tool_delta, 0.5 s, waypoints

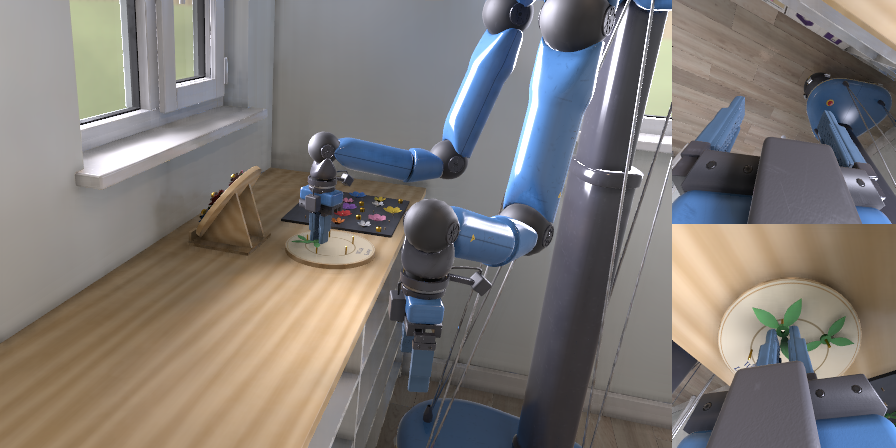R -8 549 1393, 0 100 0, -84 0 55, 15. L 150 510 795, 0 100 0, 0 0 100, 94. Base. Camera 603, 2 35 94, 100 -6 0

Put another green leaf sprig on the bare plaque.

R500500520500500500497 L500500500 B500500500
